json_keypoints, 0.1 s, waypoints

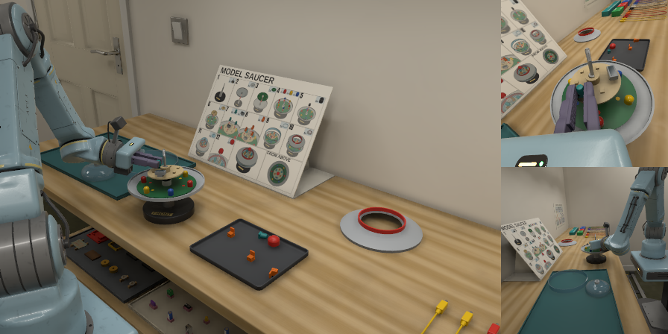R 438 172 123, 53 -83 -17, -85 -53 0, 11. Base. Camera -133 -666 552, 67 62 -41, 68 -74 0
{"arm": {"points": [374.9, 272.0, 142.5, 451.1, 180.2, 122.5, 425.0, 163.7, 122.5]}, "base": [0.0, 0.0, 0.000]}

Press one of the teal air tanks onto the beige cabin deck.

{"arm": {"points": [375.0, 272.4, 141.1, 446.1, 177.3, 121.2, 429.1, 166.7, 121.2]}, "base": [0.0, 0.3, 0.000]}
